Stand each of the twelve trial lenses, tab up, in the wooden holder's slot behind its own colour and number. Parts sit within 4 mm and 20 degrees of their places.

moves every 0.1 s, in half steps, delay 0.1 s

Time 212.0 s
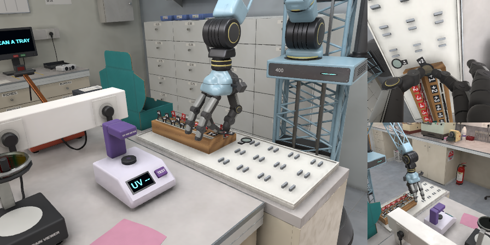C521 R525587467499600499409499458014t500479675i530599674m500516677r470598674e584436526

R481504511501530498500
R488506506501518498500
R495504503
hold
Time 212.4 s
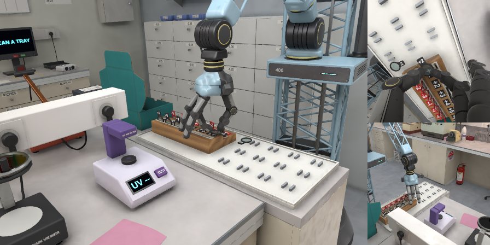C521 R522588469500600500403500478014t500479675i530600674m500516677r470599674e583438525

R499498502499500502500
hold
hold
hold
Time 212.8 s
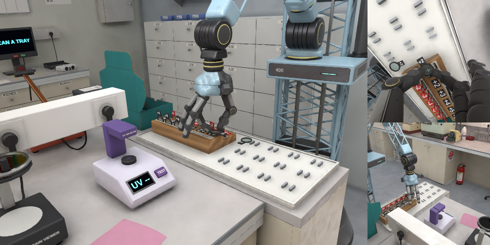C521 R521588469500600499402500478014t500479675i530600674m500516677r470599674e583438525

R498506499501500498500
R497510497503500497500
R497510497
R498508499i500500499m500496499r500501500
Rt500501499i500506496m500499499r500507496
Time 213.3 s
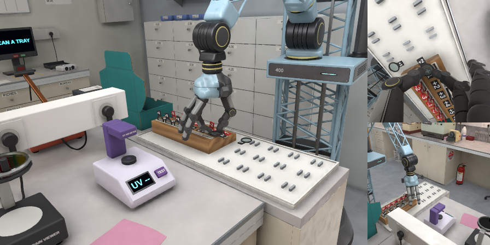C521 R521590469501600501402501478014t500479675i530600674m500516677r470599674e582439524

Rt500497500i500516490m500504501r500516490
Rt500494500i500520487m500508501r500516490
Ri500519487r500516489
Ri500512491m500506501r500512491
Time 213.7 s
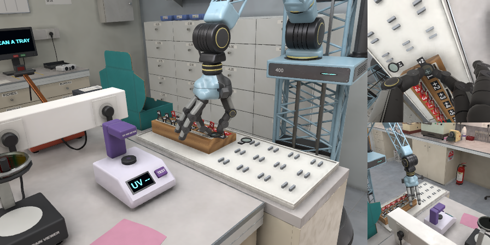C521 R521590469501600501402501478018t500477675i530613666m500519677r470612667e582440523

Rr500508493
Ri500502498r500505496
hold
R500492500
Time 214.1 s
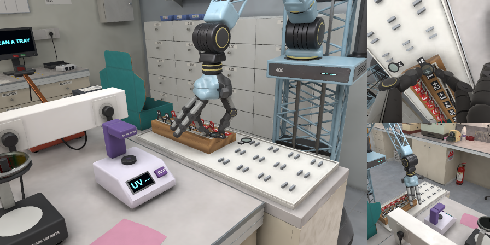C521 R521590469501600501402501478028t500473675i530624658m500525678r470624657e582440523

R500486500502498501500i500503498
R504486495510490510500
R512494489519478521500t500501500i500502498m500499500
R522500482529468528500i500501499e557508451
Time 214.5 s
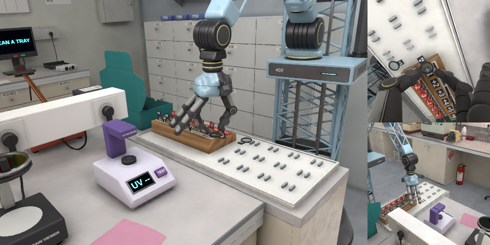C521 R521588469499600503403499475028t500473675i530624658m500525678r470625657e584439523

R525506482535464530500e549514452
R525508482539464531500e543522447
R528512479545462531500e537534438
R528514474547462530500e534544432
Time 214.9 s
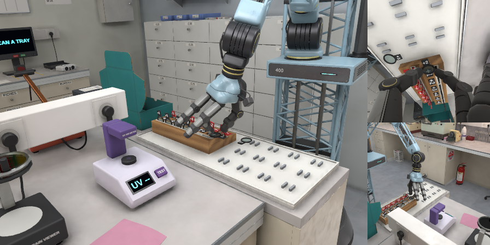C521 R525589465473593525415489449026t500474675i530625657m500524678r470625657e596443510

R522516479546466526500e538550430
R517514485539474521500e541548436
R511514493527482514500
R505510497517490508500
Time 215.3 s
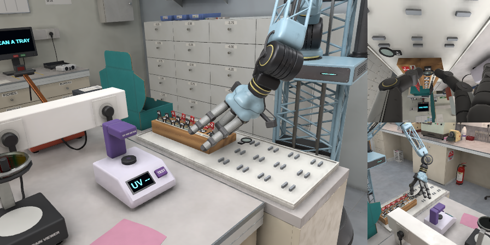C521 R528591462453578541429493430026t500474675i530625657m500524678r470625657e601450500

hold
R500502500503498503500
hold
hold
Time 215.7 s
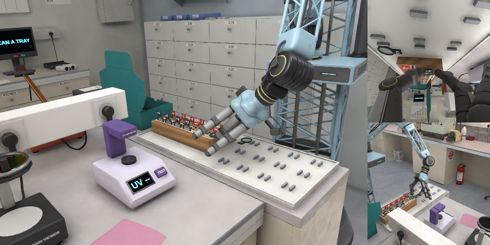C521 R529592461448573544432496426026t500474675i530625657m500524678r470625657e604454496

hold
R499506504500496500500
R501510506500492500500
R499510504
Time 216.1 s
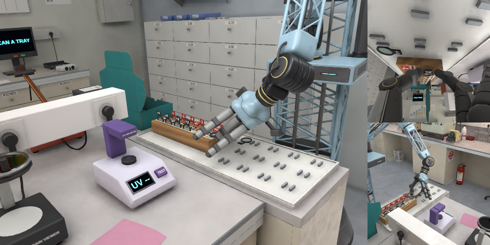C521 R529593462447573543434496425026t500474675i530625657m500524678r470625657e604454496

R499506502m500498500
Rt500504501m500495500
Rm500495500
Rt500504500m500495500
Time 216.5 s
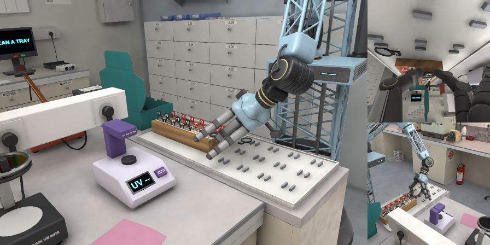C521 R529594462446573542435496424023t500475676i530625657m500521678r470625657e604454495

Rt500505500m500495500
Rt500506500m500495500
Rm500495500
Rt500502499i500499501m500495498r500499501
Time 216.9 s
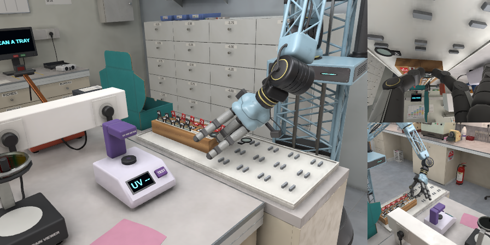C521 R529594462446573542435496424015t500480676i530625657m500518679r470625657e604454495

Rt500504498i500494505m500490496r500497503
Rt500506497i500493506m500487494r500492507
R500498500t500507497i500493506r500491507
R500490500t500509496i500492506m500487495r500491507
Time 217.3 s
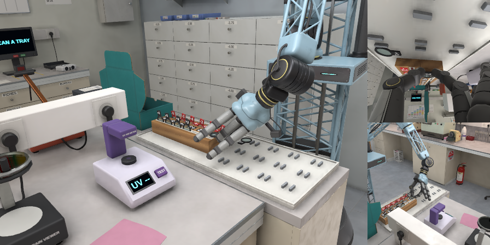C521 R529594462446573542435496424013t500480676i530620661m500516678r470621661e604454495

R500482500497500500500t500509497i500492506r500492506
R496476505484506500500i500492506r500492505
R492472509470512499500i500492505r500492505
R486468514450520498500i500492505r500492505
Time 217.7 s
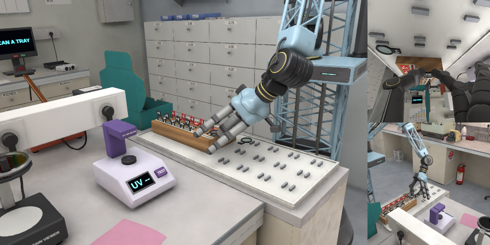C521 R528590462447576538433490426013t500480676i530611668m500516678r470610669e605451498

R481468518436528497500i500492505r500492505
R478470521430534495500i500492504r500492504
R477474522431538493500
R477476522432540492500
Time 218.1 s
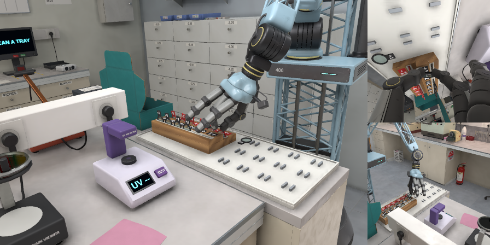C521 R524584466454589508418462457013t500480676i530600674m500516678r470599674e604434517

R475478521432542492500i500495502r500496502
R474480523434546493500
R474484523437548495500
R475486521446544497500
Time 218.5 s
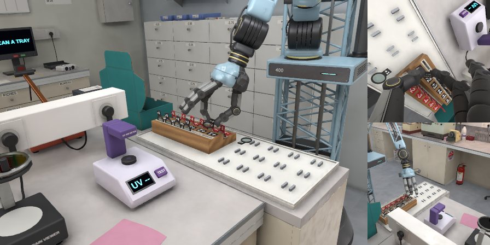C521 R519581470456588480410456506013t500480676i530596676m500516678r470596676e606428525

R478488518453542501500
R478490518458542505500
R476492517458544507500
R476494517457546509500
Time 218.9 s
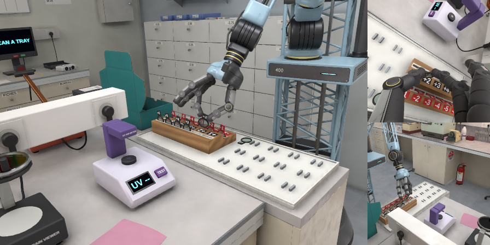C521 R514579473446578468419463547013t500480676i530595676m500516678r470595676e615430518

R478498518461542510500
R483502515470532509500
R491508508481520508500
R493510505488512506500
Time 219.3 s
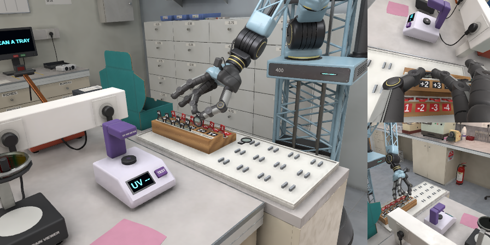C521 R511578476435568466434473570013t500480676i530595676m500516678r470595676e620435511

hold
R500504500
hold
hold
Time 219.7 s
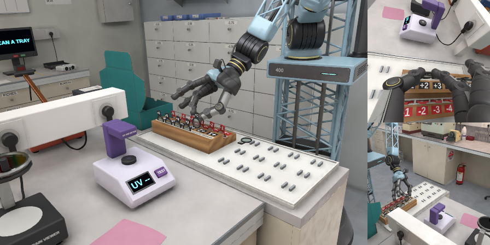C521 R510580476433565466437474574013t500480676i530595676m500516678r470595676e621438507

hold
hold
R500512500
R498524499
R498526499
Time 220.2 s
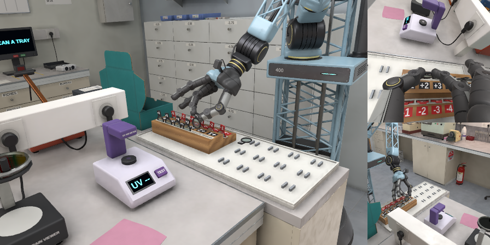C521 R510581476433565466437474573013t500480676i530595676m500516678r470595676e620440505

R498518499
hold
hold
hold
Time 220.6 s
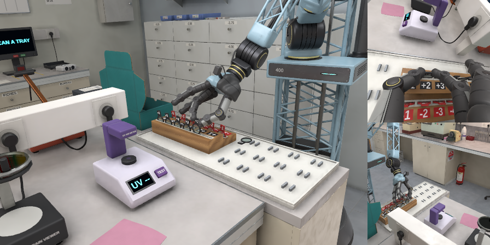C521 R510584476433565466437474573013t500480676i530595676m500516678r470595676e619441503

hold
R500508500
R500516500
R500516500
R502512501t500506498m500491497r500499500
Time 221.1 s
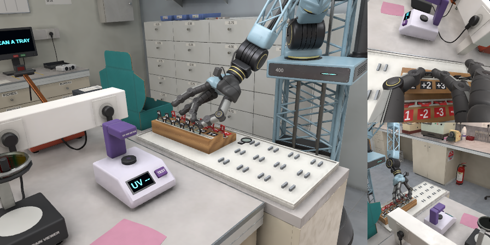C521 R510586476433565466437474573013t500480676i530595676m500516678r470595676e618443502

R502506501t500502499m500497499r500499500
Rt500499500m500501500r500501500
Rr500501500
R499500502t500499500
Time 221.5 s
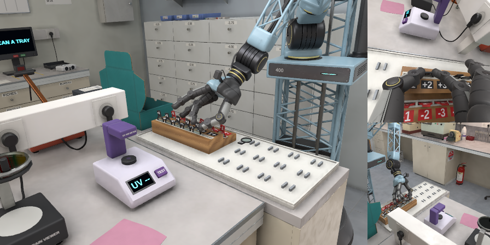C521 R510588476433565466437474573015t500479676i530595676m500518678r470595676e618444501

Rt500499500m500500499
Rt500497500m500503500
R500500500t500495500m500504500
hold
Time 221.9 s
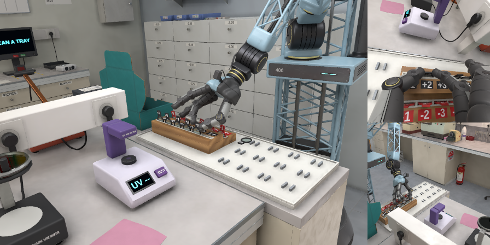C521 R510588476433565466437474573017t500478676i530595676m500518678r470596676e618444501

Rt500499500i500513493r500513493
R500498500i500517491r500517490
R506486502i500517490m500501500r500517490
R513474503498502499500i500516489r500515490
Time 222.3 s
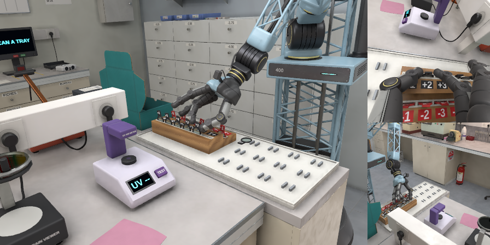C521 R510587476433565466437474573023t500475676i530608670m500522678r470608670e619443502

R525472504499506489500i500514490r500513490
R532480505499510479500t500499500m500501500r500510492
R536490506499514469500i500506495m500501500r500506494
R540500504499516463500
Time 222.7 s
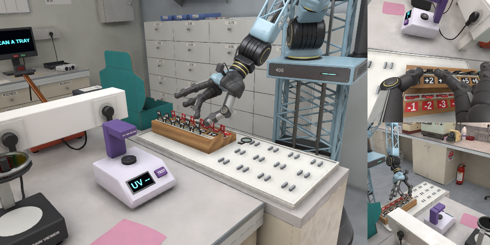C521 R515583477436570468439479576024t500475676i530622659m500523678r470621660e620436509

R543506504500518462500m500501500r500501499
R542510505503520461500i500501499r500505496
R542510505503520461500r500505496
R542512505503520461500
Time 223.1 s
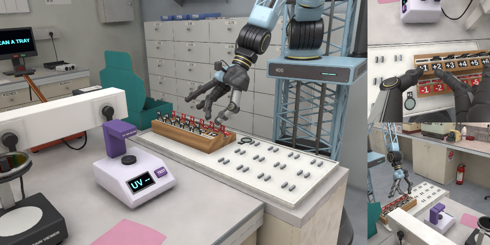C521 R524584478452584475446494584026t500474676i530624657m500524678r470622660e613428523

R548518508507524457500
R558526508510532449500
R562532506513536446500
R559536506516536448500
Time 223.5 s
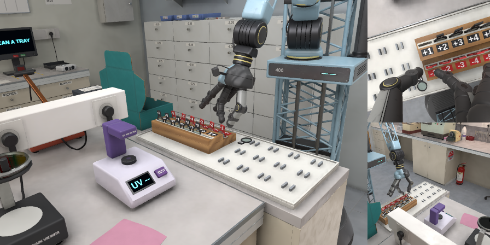C521 R537589480479597487467505594026t500474676i530624657m500524678r470624658e599427532

R552538506515530456500
R543538504514524463500
R529534503510516475500
R514528501507510485500
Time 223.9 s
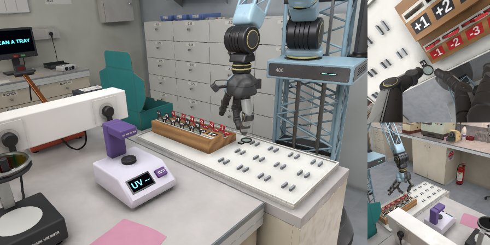C521 R546595481504600498486502599026t500474676i530624657m500524678r470623658e593431528

R509520502
hold
hold
hold
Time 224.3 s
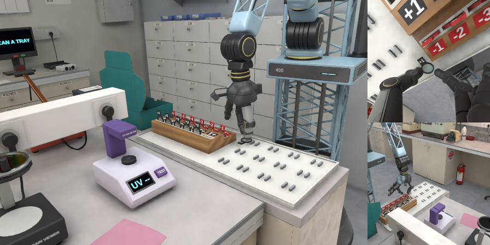C521 R549599481510599501491500600026t500474676i530624657m500524678r470623658e589434525

hold
R503508500
R503514500
R503516500
R503512500
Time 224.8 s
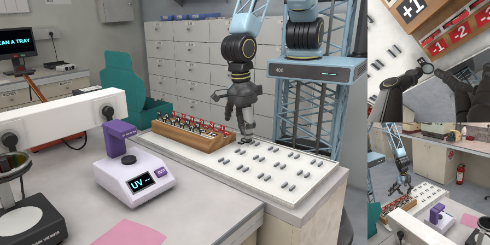C521 R549600481510599501491500600026t500474676i530624657m500524678r470623658e589435524

R503510500
R503508500t500498500
hold
R503504500501500498500t500496501
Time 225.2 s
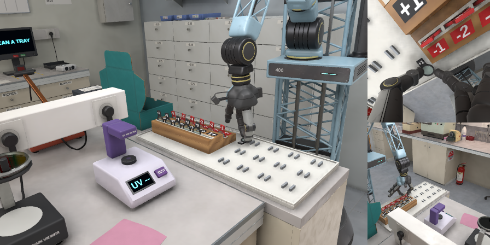C521 R549602481510599501491500600023t500477675i530624657m500524678r470623658e588436524

Rt500502501m500496500
Rt500503501m500495500
R503504500500500500500
Rt500504501m500494500
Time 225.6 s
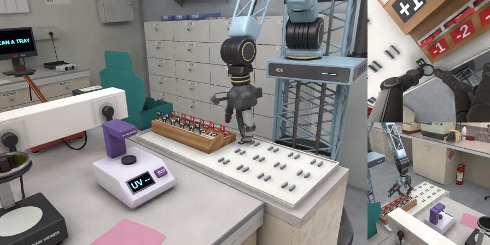C521 R549602481511599501491500600022t500478675i530624657m500523678r470623658e588436524

R500504500t500504500m500494500
Rt500505500
Rt500506500m500493499
Rt500505500m500492499
Rt500500499
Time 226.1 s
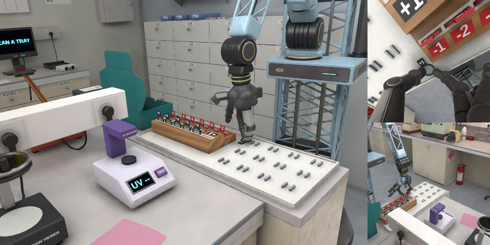C521 R549602481511599501491500600013t500482677i530624657m500519679r470623658e588436524

Rt500503499m500494498r500501499
Rt500506497i500494505m500490496r500498502
Ri500493506r500494505
Ri500493506r500492507
Ri500492506r500492506
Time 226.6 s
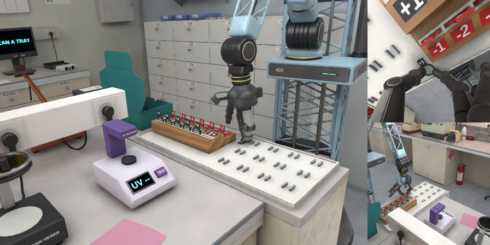C521 R549602481511599501491500600013t500482676i530619661m500519679r470619662e588436524

Ri500492506r500495504
Ri500492506r500497502
Ri500492505r500495503
R500502500i500493505r500497502
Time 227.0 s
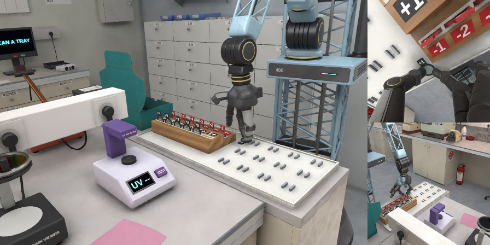C521 R549602481511599501491500600013t500482676i530610669m500519679r470611668e588436524

R500492500r500496502
R494476498500498500500i500495503r500496503
R488454496500492500500i500499500
R473440486499480502500r500496502
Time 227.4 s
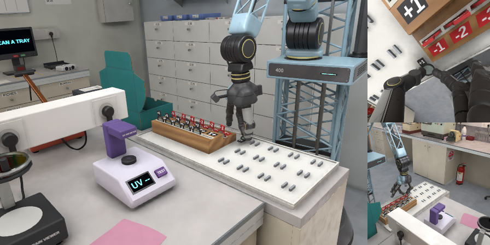C521 R548597481511599501489500599013t500482676i530603673m500518679r470607671e590434526

R456434475499462502500i500499500r500500499
R442436466499446502500i500497501
R435446463499440502500i500496502r500498501
R430458462497436503500r500494503
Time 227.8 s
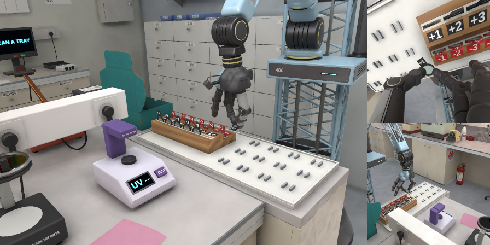C521 R539585476509600503461501592013t500482676i530602673m500518679r470606670e590432529

R429468461499434502500
R430482462500436503500
R432498463500438503500
R443516469499446502500
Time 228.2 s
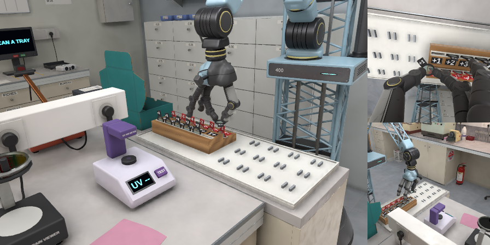C521 R524580468505600506423500564013t500482676i530601674m500518679r470600674e583435529

R456532478500458500500
R474538487500472500500
R488536493
R497524497499496502500
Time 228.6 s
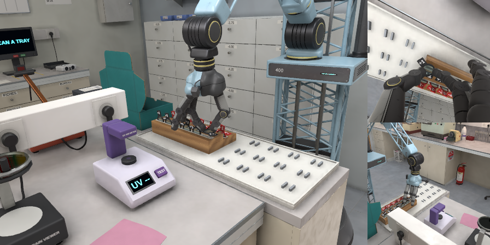C521 R516586464504600508409501541013t500482676i530600674m500518679r470600674e574443525

R500512500499500502500
hold
hold
hold
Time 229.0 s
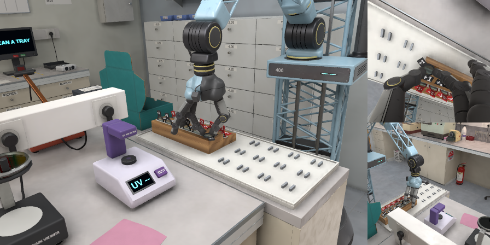C521 R516588464503600507409500540013t500482676i530600674m500518679r470600674e573445524

hold
R499504502499500502500
R499506502497500500500
R499506502
R499506502t500506498
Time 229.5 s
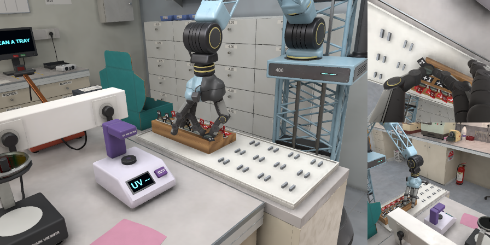C521 R515589464503600506409501540013t500482676i530600674m500518679r470600674e573445524

Rt500503498i500506497m500494497r500506497
Rt500497500i500516490m500501499r500517489
Rt500493500i500523484m500505499r500522486
R500500500t500492500i500516489m500506500r500518487
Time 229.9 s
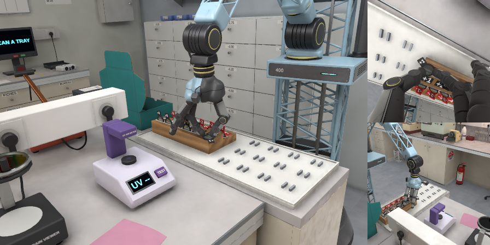C521 R515590464503600506409501540016t500480676i530614666m500519678r470613666e573445524

Ri500511491r500511492
Rt500497500r500505496
hold
R500498500i500504496
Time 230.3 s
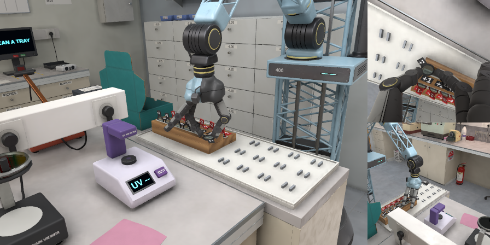C521 R515590464503600506409501540026t500474676i530622660m500524678r470625657e573445524

R500492500i500503497
R501486498502498501500
R502486494512488504500
R504494485526474506500
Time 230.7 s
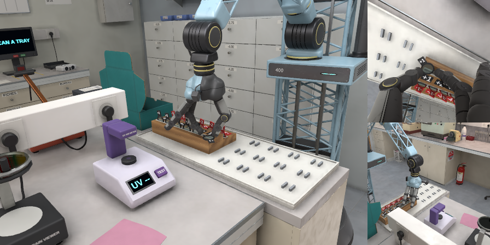C521 R515587464502600509407498537026t500474676i530620661m500524678r470625657e574444523

R508504473541460507500i500503497
R510510465553450507500
R512514463559448504500
R512518463558452501500i500503497
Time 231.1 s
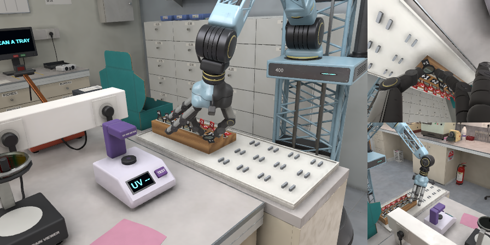C521 R517588459493593536401489509027t500474676i530619662m500524678r470625657e578452511

R505518471551460497500i500503497
R505516478544470497500i500506494
R503512487531480497500i500507494
R502512494520488498500
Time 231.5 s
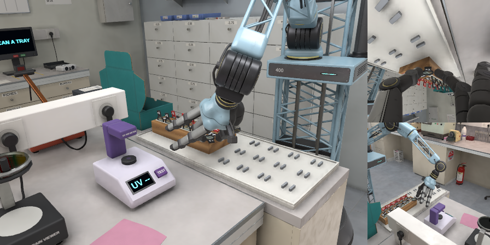C521 R518591454482577561402493480027t500474676i530618663m500524678r470625657e582470493

R500506500511494499500i500503497
Ri500503497
R500500500500498500500
Ri500505496
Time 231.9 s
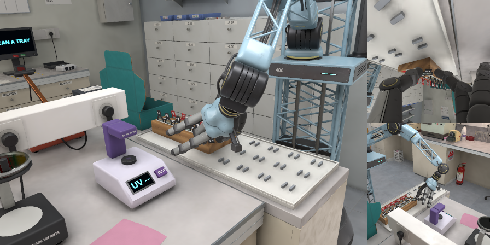C521 R518592454481573566403496476027t500474676i530620661m500524678r470625657e583476489

hold
hold
R499506504500502500500
R499510507
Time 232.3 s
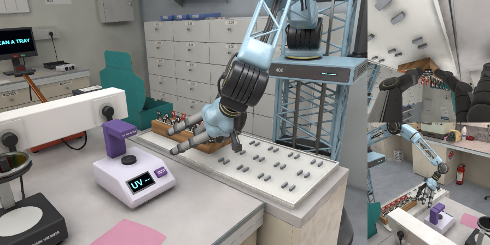C521 R518592454480573565403496476027t500474676i530625657m500524678r470625657e583476489

R499510507
R500506503t500502500m500498500
Rt500505500m500495500
Rt500505500
